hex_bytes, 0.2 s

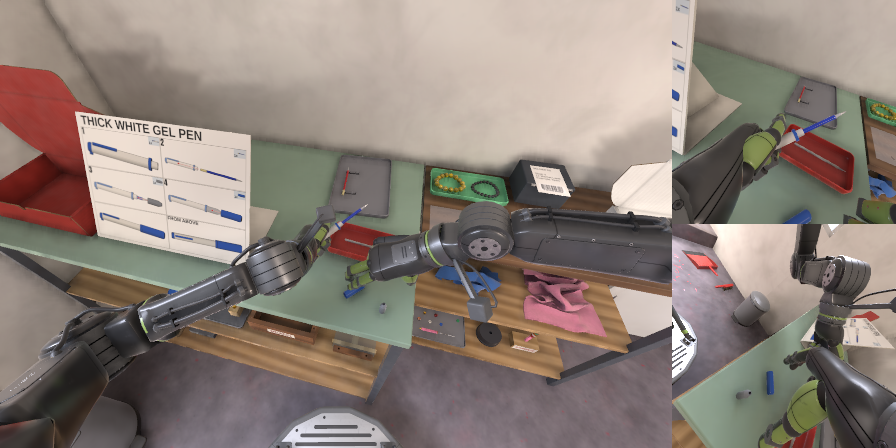R 88 486 273, -7 97 23, -100 -6 -4, 96, tips 15 -12 123, 24 106 124, 6 107 125, -9 40 66, -21 39 60. L 3 493 349, 64 75 18, 43 -16 -89, 0, tips 54 -100 78, 23 -46 56, 6 -44 53, -12 -42 46, -29 -42 45. Base. Head 0 49. Camera 570, 0 76 66, 100 0 0

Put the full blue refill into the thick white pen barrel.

8407E682080588C7840D47FF88280D7FF78780C7FE7A87FE8008008008008008007EA8207EF74784C867FFF800800800800800800800800800800800800800800800800800800800800
